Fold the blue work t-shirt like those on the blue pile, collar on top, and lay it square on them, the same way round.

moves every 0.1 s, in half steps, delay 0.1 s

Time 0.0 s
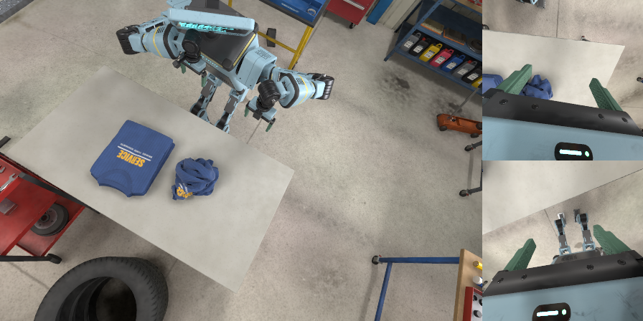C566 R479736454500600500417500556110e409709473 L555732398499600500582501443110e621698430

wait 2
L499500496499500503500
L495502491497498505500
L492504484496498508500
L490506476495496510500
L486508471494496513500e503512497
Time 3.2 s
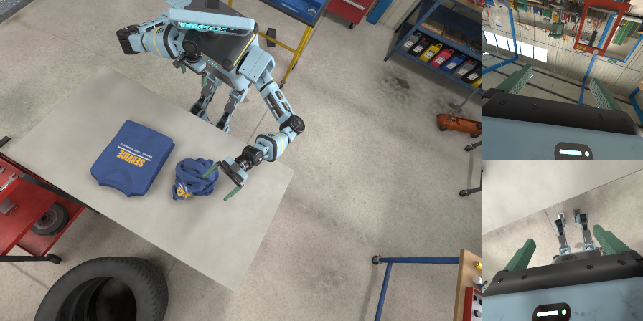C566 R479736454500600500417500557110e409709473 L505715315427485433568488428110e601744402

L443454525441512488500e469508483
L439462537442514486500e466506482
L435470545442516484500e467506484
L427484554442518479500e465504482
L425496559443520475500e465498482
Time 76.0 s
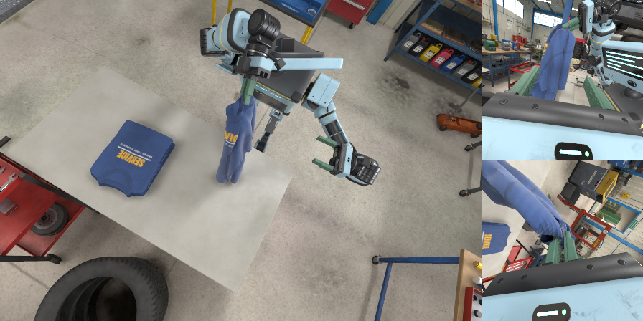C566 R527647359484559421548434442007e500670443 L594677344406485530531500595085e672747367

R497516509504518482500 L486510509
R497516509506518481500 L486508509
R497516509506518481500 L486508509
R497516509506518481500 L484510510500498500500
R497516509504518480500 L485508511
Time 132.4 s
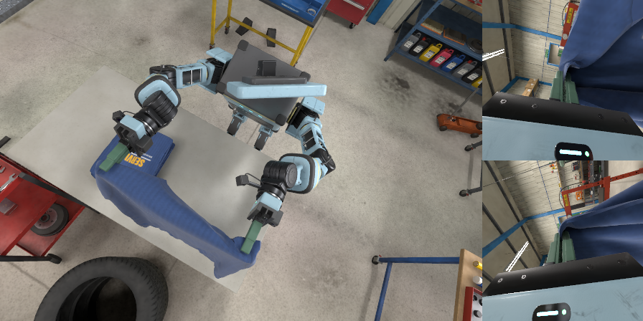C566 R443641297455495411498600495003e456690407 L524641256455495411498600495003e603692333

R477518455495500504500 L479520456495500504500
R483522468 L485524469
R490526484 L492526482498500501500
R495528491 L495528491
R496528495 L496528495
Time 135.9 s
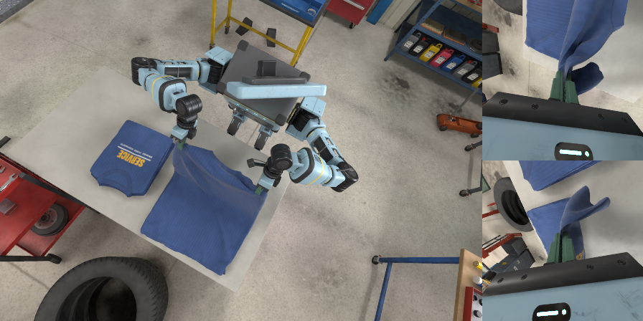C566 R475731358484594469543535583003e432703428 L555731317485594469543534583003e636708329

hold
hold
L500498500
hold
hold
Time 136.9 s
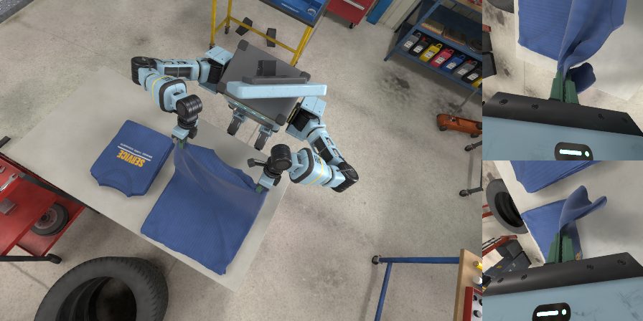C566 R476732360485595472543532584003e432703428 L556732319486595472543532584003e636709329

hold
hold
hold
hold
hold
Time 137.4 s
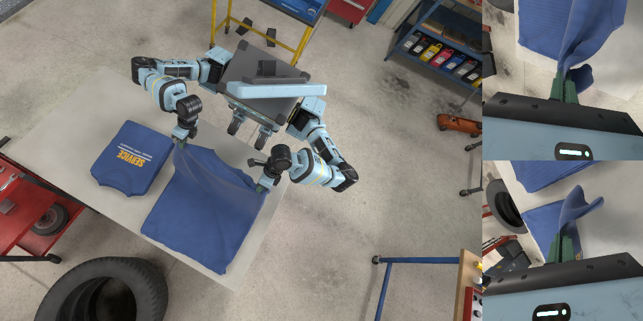C566 R476732360485595472543532584003e432703428 L556732319486595472543532584003e636709329

hold
hold
hold
hold
hold
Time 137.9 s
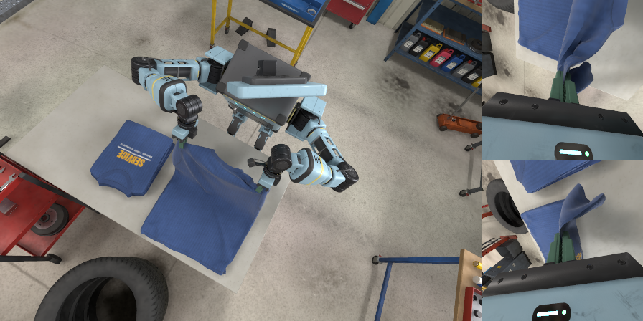C566 R476732360485595472543532584003e432703428 L556732319486595472543532584003e636709329

hold
hold
hold
hold
hold
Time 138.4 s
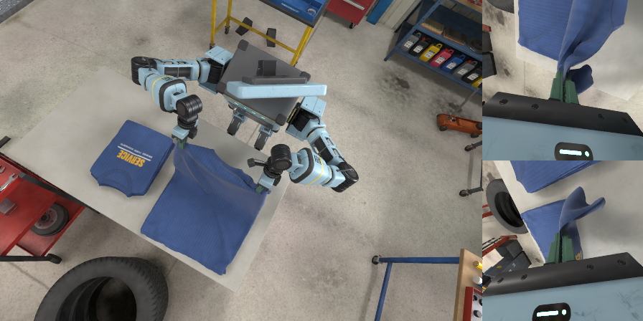C566 R476732360485595472543532584003e432703428 L556732319486595472543532584003e636709329

hold
hold
hold
hold
hold
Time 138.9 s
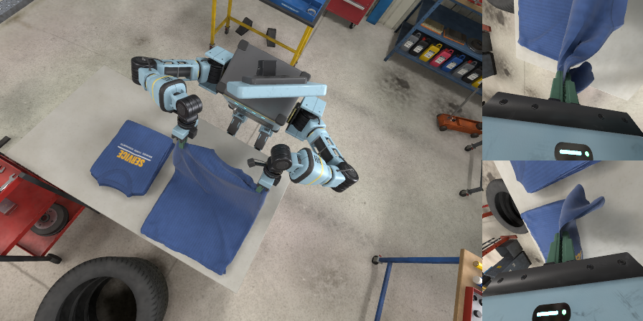C566 R476732360485595472543532584003e432703428 L556732319486595472543532584003e636709329

hold
hold
hold
hold
hold
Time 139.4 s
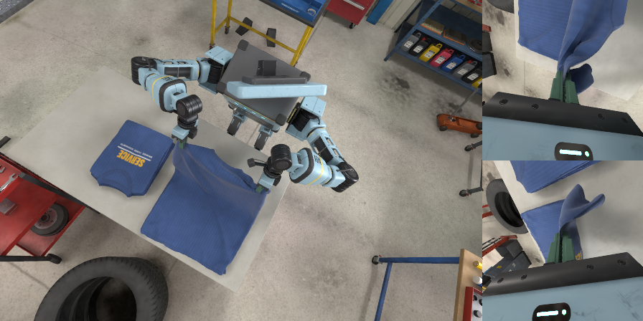C566 R476732360485595472543532584003e432703428 L556732319486595472543532584003e636709329

hold
hold
hold
hold
hold
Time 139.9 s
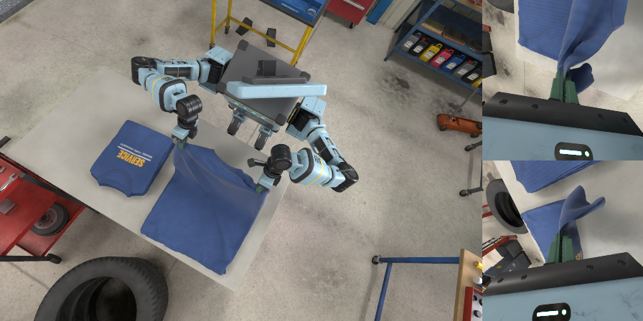C566 R476732360485595472543532584003e432703428 L556732319486595472543532584003e636709329

hold
hold
hold
R499500498 L499500498 B499500500
R498500494 L496500495 B497500500
R496500493 L496500493 B496500500
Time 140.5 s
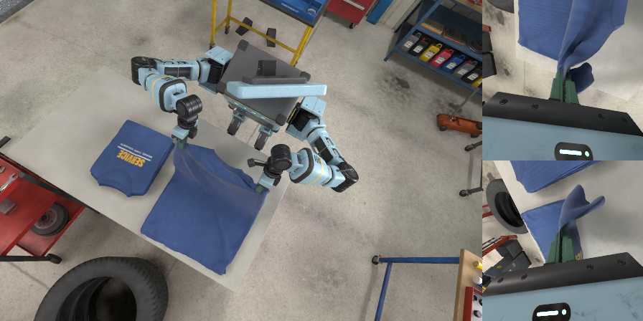C566 R476732360485595472543532584003e432703428 L556732319486595472543532584003e636709329

R496500493 L495500491 B495500500
R494500489 L494500489 B493501500
R491500486 L492500488 B492501500
R491500486 L493500485 B491500500
R490500484 L490500482 B490500500
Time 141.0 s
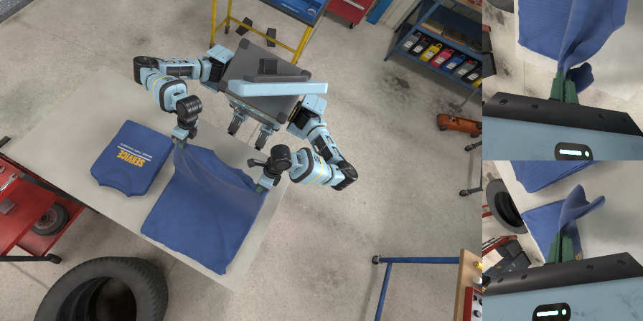C566 R476733360485595472543532584003e434704430 L556732319486595472543531584003e636709331

R487500481 L487500481 B489501500
R489500479 L489500479 B488501500
R489500479 L488500477 B487501501
R487500479 L486498477 B487501501
R484498476 L485498475 B486501500
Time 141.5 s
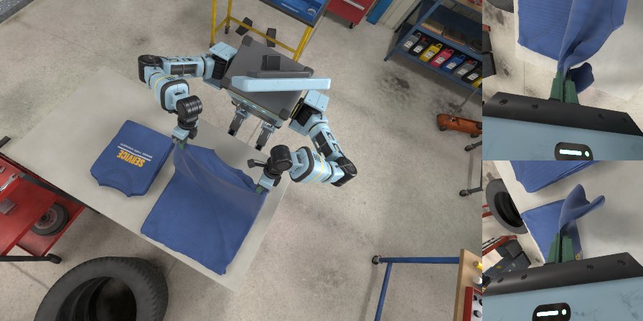C566 R476733360485595472543532584003e438705433 L556733318486595472543531585003e636709336

R485500473 L485500473 B485500500
R485500473 L485500473 B484500500
R483500474 L485500473 B484501500
R482500472 L484500472 B484501500
R483500470 L483500470 B483501500
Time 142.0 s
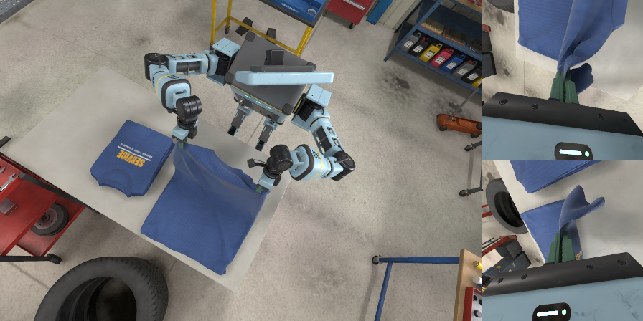C566 R475733360485595472543532584003e445705438 L556732319486595472543531585003e635709343

R482500470 L483500470 B483501500
R482500472 L482500472 B483501500
R482500472499500498500 L483500470 B483501501
R483500470 L483502470 B483501501
R482498470 L483500470 B483501500
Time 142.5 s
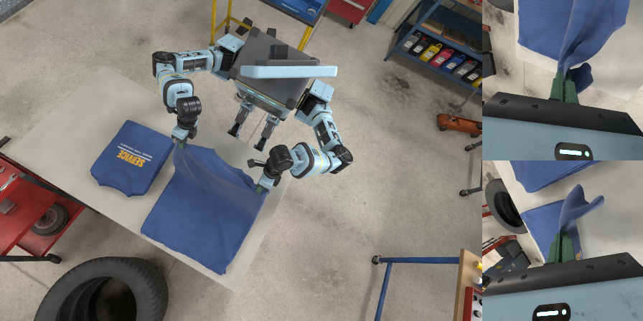C566 R475733360486595472543531585003e452706441 L556732318486595472543531585003e634709351

R482500472 L484500472 B483501500
R483500474 L485500473 B484501500
R485500475 L485500473 B485501500
R485500473 L485500473 B485501500
R485502475 L485500473 B486501500
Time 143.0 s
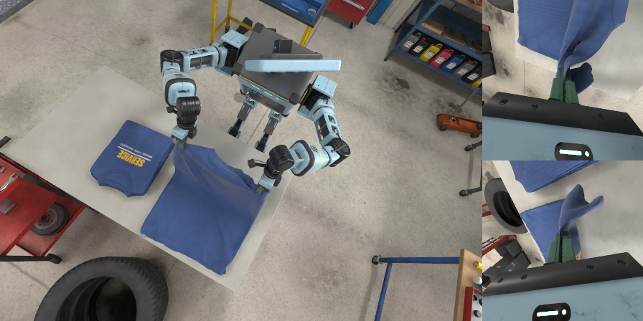C566 R475732360486595472543532584003e458706444 L556732318486595472543531585003e633709357

R487500479 L486498477 B487500500
R489500479 L487500479 B487500500
R487500479 L489500480 B488501500
R490500482 L490500482 B490501500
R492500484 L492500482 B491501501
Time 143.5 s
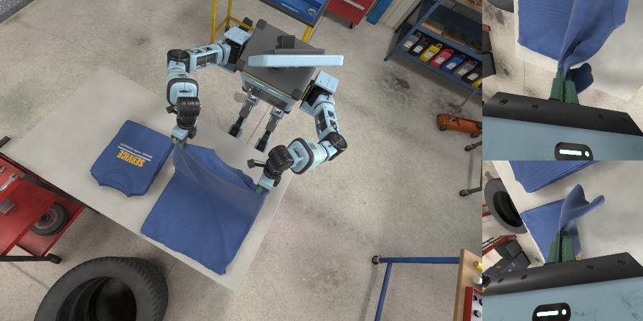C566 R475733360486595472543532584003e465706446 L556732319486595472543531585003e630708363

R490502484 L492502484 B492500501
R492500488 L492500488 B493500500
R493498492 L493498492 B494500500
R494500494 L496500493 B495500500
R498500494 L498500494 B496500500
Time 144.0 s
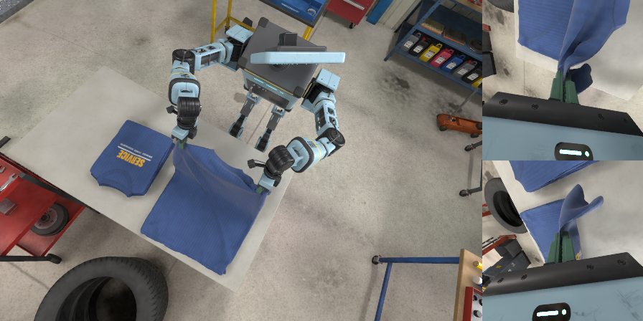C566 R475733360486595472543532584003e470706447 L556732319486595472543531585003e628708368

R499500496 L499500496
hold
R499500498
hold
L500500500
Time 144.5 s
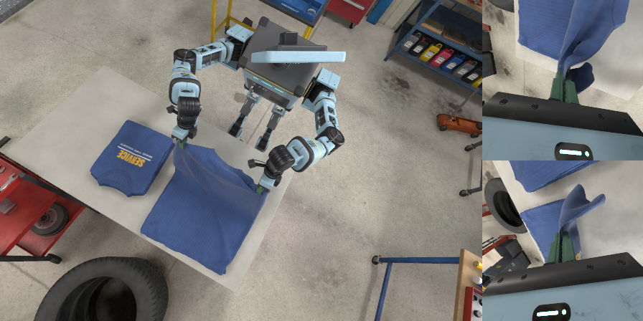C566 R475733360486595472543532584003e471706448 L556732318486595472543531585003e628708368

hold
hold
hold
R504506505504488501500 L503506508501512496500
R510514511509474501500 L506512513501526491500
